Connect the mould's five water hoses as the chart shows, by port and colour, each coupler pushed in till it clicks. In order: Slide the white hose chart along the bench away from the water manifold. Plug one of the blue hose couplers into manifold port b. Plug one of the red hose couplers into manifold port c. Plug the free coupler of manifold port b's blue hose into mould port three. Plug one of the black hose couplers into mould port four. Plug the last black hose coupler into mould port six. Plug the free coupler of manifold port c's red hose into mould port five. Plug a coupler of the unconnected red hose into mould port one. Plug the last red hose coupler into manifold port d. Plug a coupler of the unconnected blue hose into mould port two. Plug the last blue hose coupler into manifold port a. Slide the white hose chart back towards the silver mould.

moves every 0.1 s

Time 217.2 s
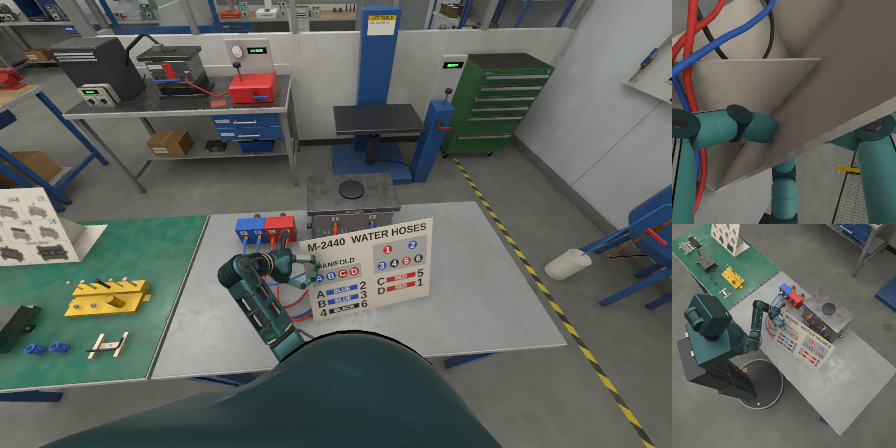C551 R487656331586550509536452420001t500487637i506503636m495503637e484645266

Rt500499500i501500500m499500500
Rt500499500i502501500m498501500
Rt500498499i502501499m498501499
R500500501t500498499i502501499m498501499
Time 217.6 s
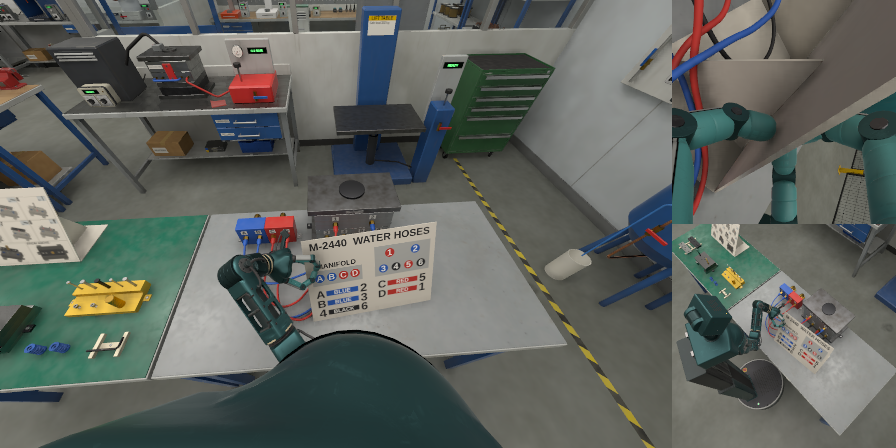C551 R487656331586550510537452420006t500484637i508505637m492504637e484645266

Rt500493499i509505499m491505499
Rt500489500i515508499m487507500
Rt500486500i520512499m484509500
Ri518511499
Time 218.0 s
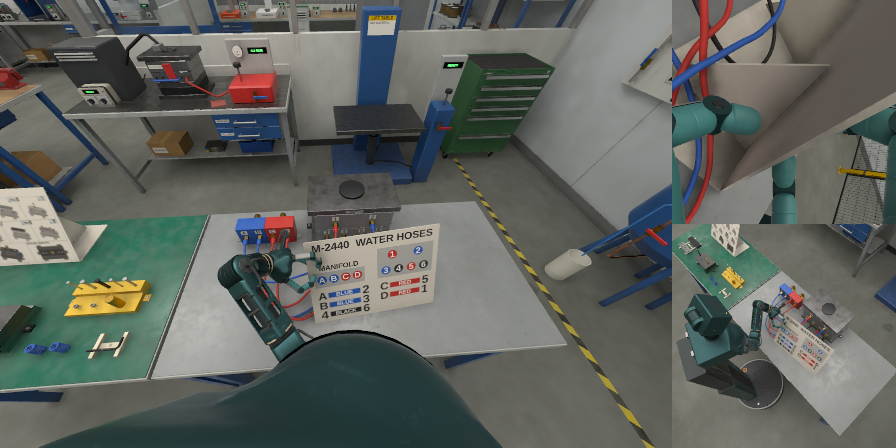C551 R487656331586550510537452420038t500471637i525514635m479512636e484645266

Rt500496500i514508499m493504500
hold
Rt500501500i503502500
Ri497498501
Ri493496501
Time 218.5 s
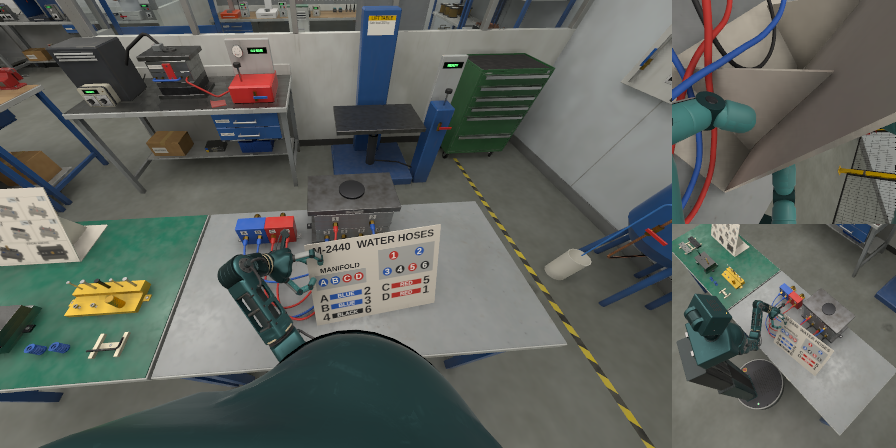C551 R487656331586550510537452420050t500469637i535520635m474515636e484645266

Ri492495501
R499501500i491495501
R497500501i492495500
R492498502499499501500i492495499
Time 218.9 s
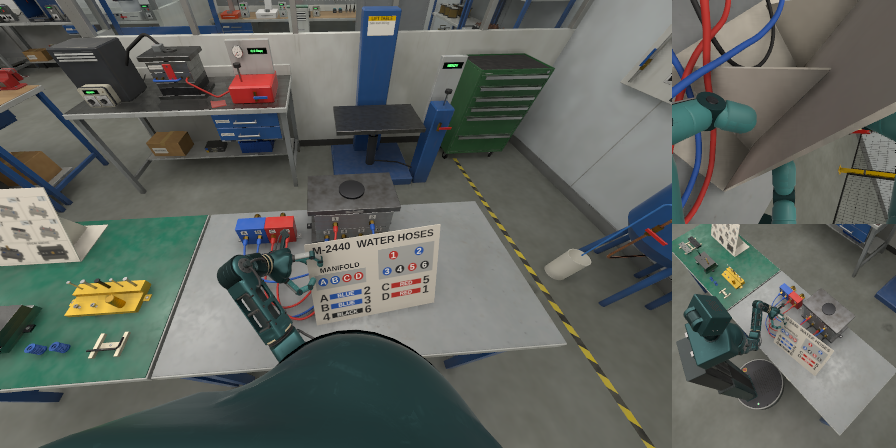C551 R487656331586550510537453420046t500470637i529517638m474515636e484645266

R486495503
R480491503500498500500i494497498
R473485504500497500500
R466481503499495500500i497498498
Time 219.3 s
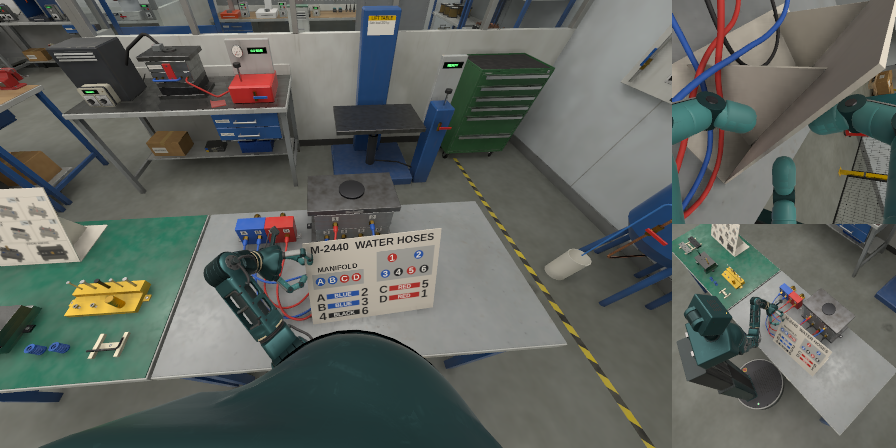C551 R479652332586550512539453421042t500469637i523513637m474515636e479643269

R458479501500493500500i499499498
R456479499500492500500i502501500
R463483498500492500500i504502501
R474489498500494500500
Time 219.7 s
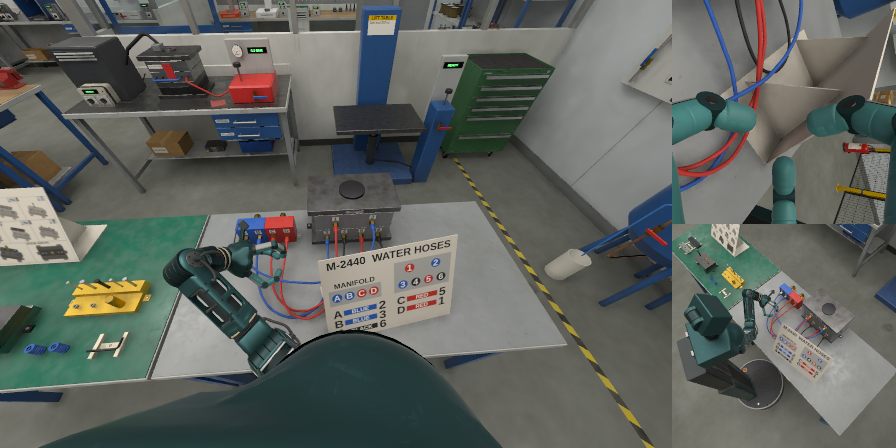C551 R462643332584550522548452426042t500470637i524514636m474515636e468638271

R488495499500497500500
hold
R501500500
hold
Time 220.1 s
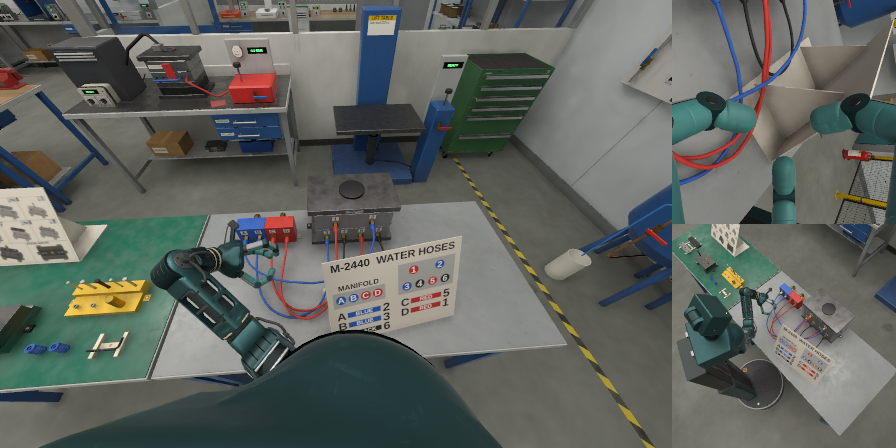C551 R458642332583550524550452427043t500470637i525515636m474515636e466637271

R503499501500500501500t500497501i504502502m497502502
R509495506503502503500t500494507i509505510m492505510
R518490514506505506500t500486515i512507515m488507515
R531484525508508509500t500483513i513507511m487507511
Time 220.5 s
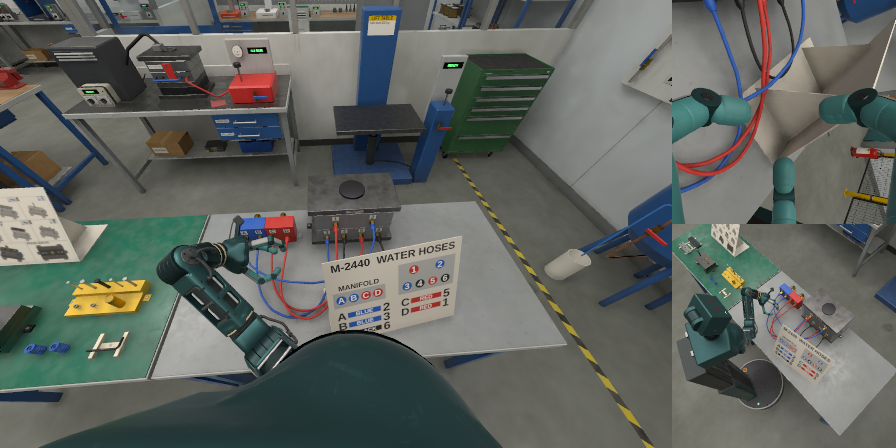C551 R462640335582553523549458424061t500462645i534520646m466520646e468637273

R541479533510509510500t500482507i515508506m485508506
R548476534512509510500t500484502i515509503m485509503
R551474530512509510500t500483500i517510501m484509501
R553473523510508509500t500482500i516509500m484509500
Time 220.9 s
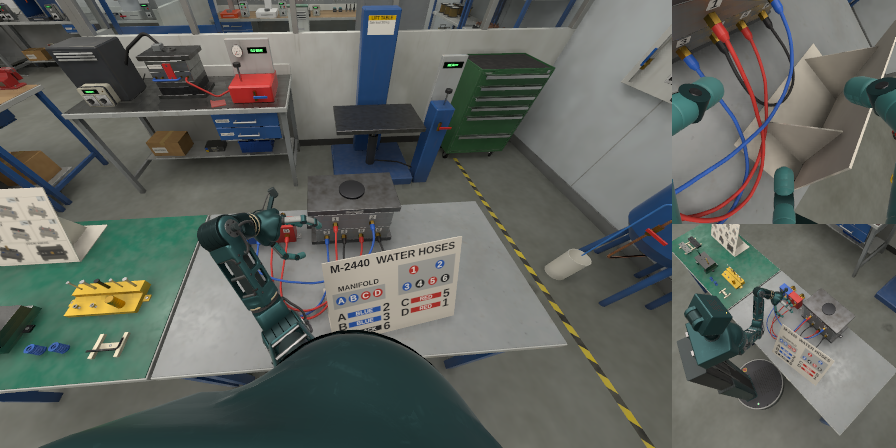C551 R479632347576561522544476413099t500442653i550529653m450529653e475636282

R555473518510507508500t500484500i516509499m484509499
R557473513509506507500t500482500i515509500m484509500
R559473507508505507500
R560474502508503506500m495503500
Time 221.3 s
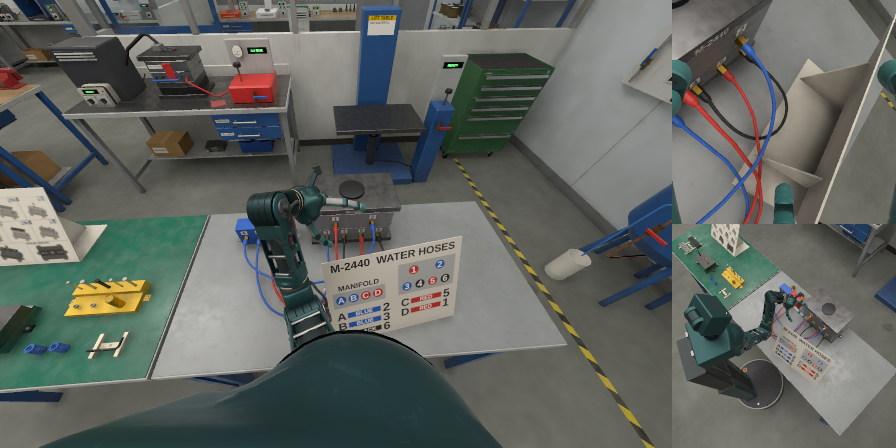C551 R507619354570568523536495407148t500417653i572542652m428542653e486634291

R559476498508502505500
R560478494508502504500
R560480490508502504500
R560484487508503504500
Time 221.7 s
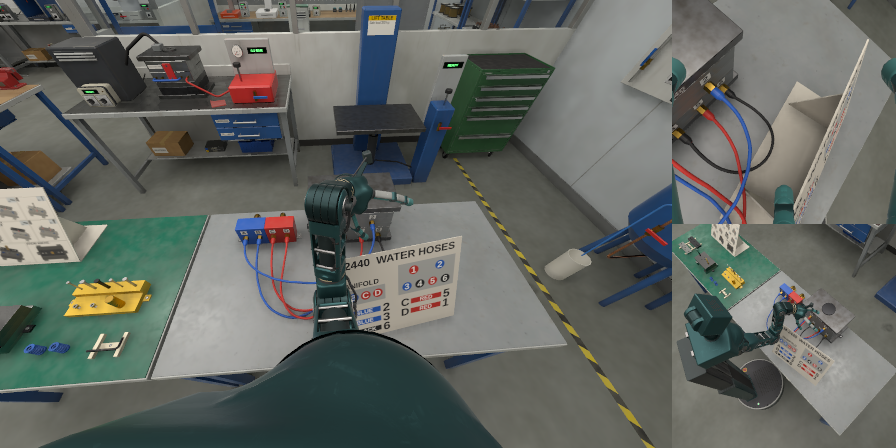C551 R533609352565570530533509406148t500415653i573542653m427542653e502633296

R561489484508503505500
R560495481508504507500
R558502476508504509500
R554510471507505511500
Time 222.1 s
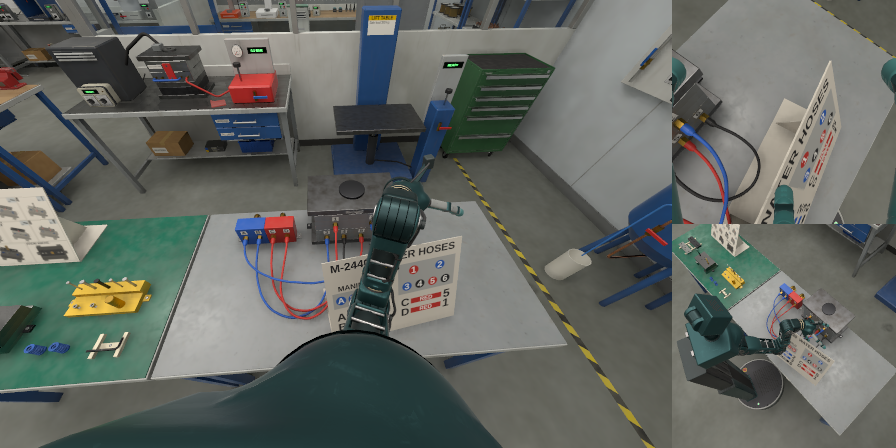C551 R555606345561571535527522406148t500415653i573542653m427542653e522633292

R547517466507505513500
R538525462507505516500
R527532459507505519500
R515538457508505522500
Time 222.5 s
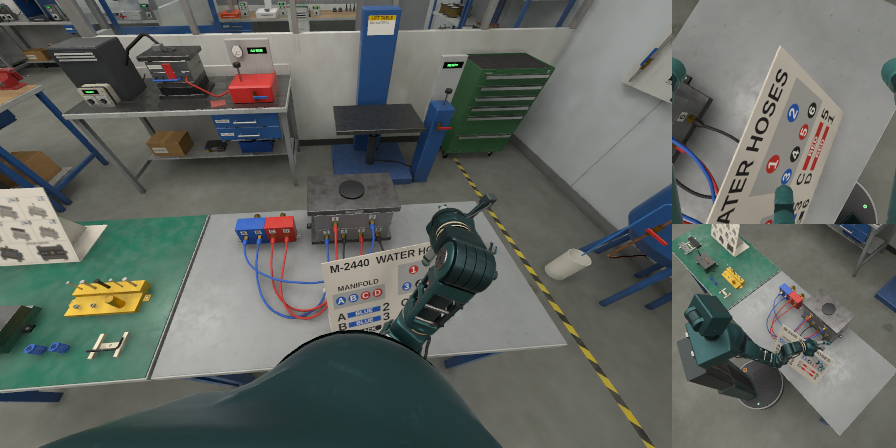C551 R575617328544581540512539408148t500415653i573542653m427542653e534639273

R504541458509505523500
R494544460510505523500
R487545463510505523500
R481547467510506522500
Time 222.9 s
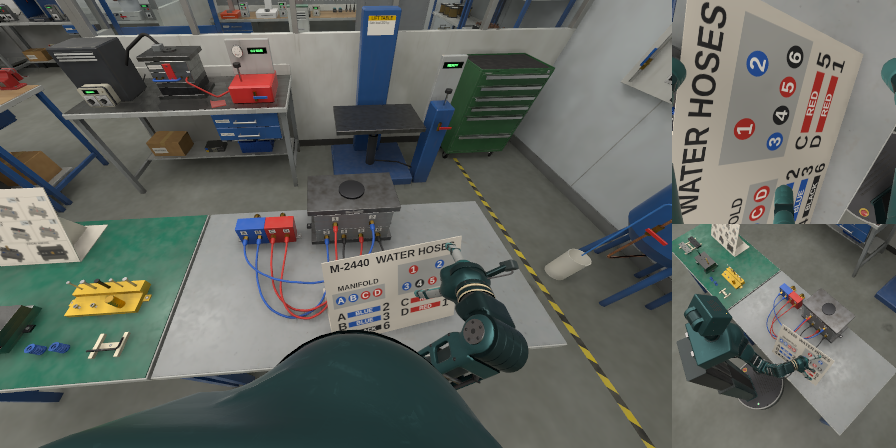C551 R572636311518585550489552415148t500415653i573542653m427542653e521648252

R478549471510506521500
R475551474510507519500
R473552478509508517500
R470553483508509514500
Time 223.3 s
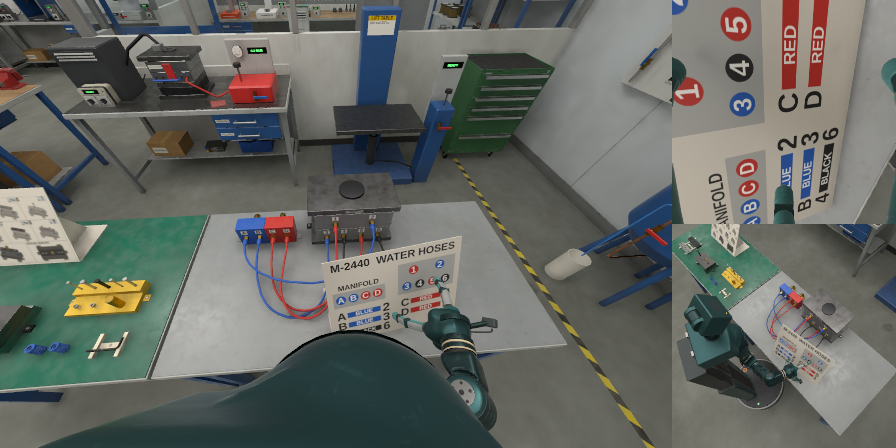C551 R561658299500578562464558427148t500415653i573542653m427542653e495650243

R470550488506509512500
R472542493504507509500
R478532498502505506500
R487522501501504503500
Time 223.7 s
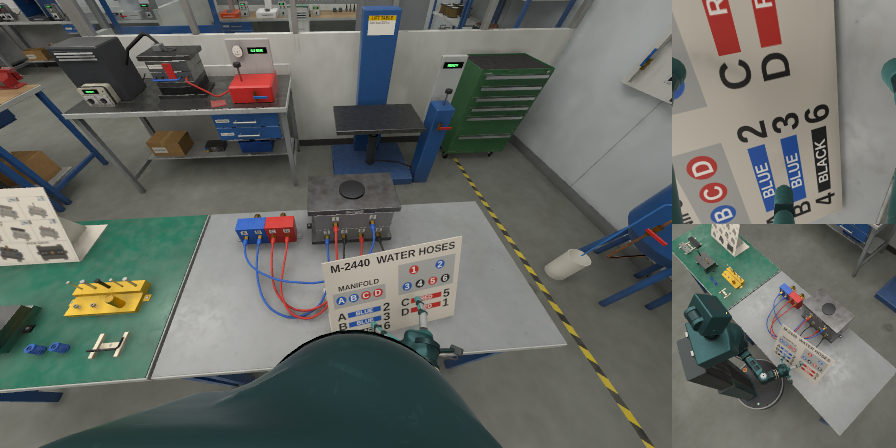C551 R549676296496573569449557436148t500415653i573542653m427542653e477646243

R494513502
hold
hold
hold
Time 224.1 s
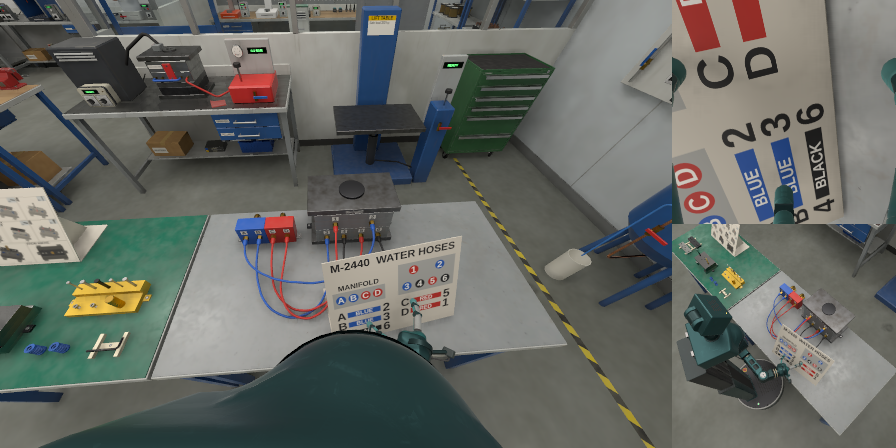C551 R548680297497572569447557437148t500415653i573542653m427542653e474645243

hold
R498499506500500501500
R497499513
R496500514
